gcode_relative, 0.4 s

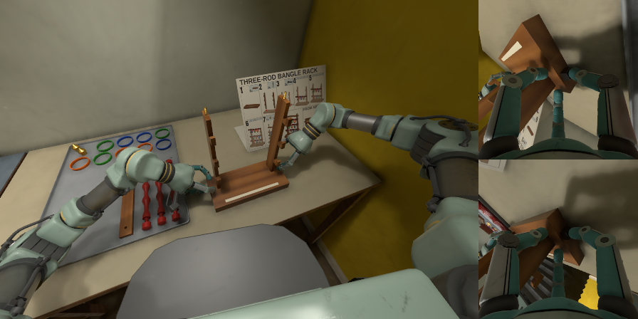R 506 -243 40, -13 63 -77, -78 -54 -32, 40, tips 0 -28 146, 24 14 146, -24 14 146. L 451 38 40, 13 -63 -76, -14 75 -64, 40, tips 0 28 146, 24 -13 147, -24 -14 147. Base. Head -10 48. Camera 103 -15 552, 66 -12 -75, -17 -98 0

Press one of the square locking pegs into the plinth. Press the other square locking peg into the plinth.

T1 G91 G1 X-0.1 Y-1.2 Z2.2 A0.0 B0.0 C0.0 S39.7
T2 G91 G1 X-0.9 Y2.3 Z2.0 A0.0 B0.0 C0.0 S43.7
T2 M100 (thumb) 0.0 3.1 0.3
T2 M100 (index) 2.7 -1.7 -0.1
T2 M100 (middle) -1.8 -2.3 -0.2
